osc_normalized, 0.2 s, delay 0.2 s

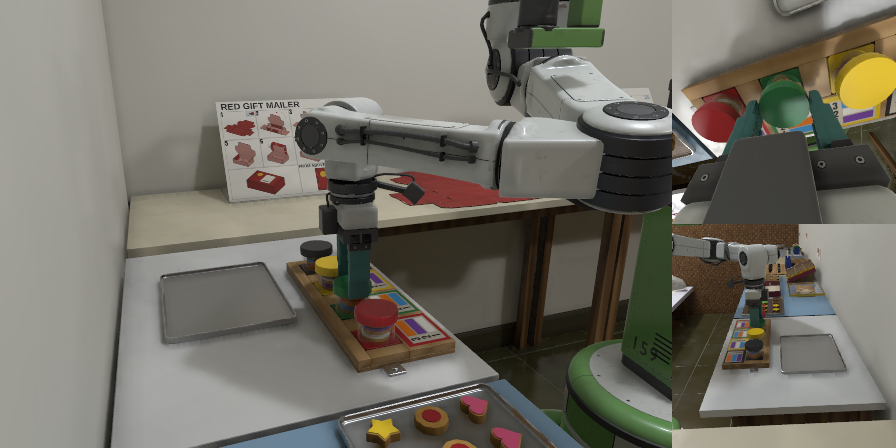R 647 109 65, 0 1 -100, 1 -100 -1, 57. Base. Camera 811 800 372, -19 -94 -30, -98 20 -1

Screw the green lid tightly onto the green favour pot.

[0.004, -0.002, -0.001, -0.008, 0.011, -0.494, -0.18, 0.000, 0.000, 0.000]
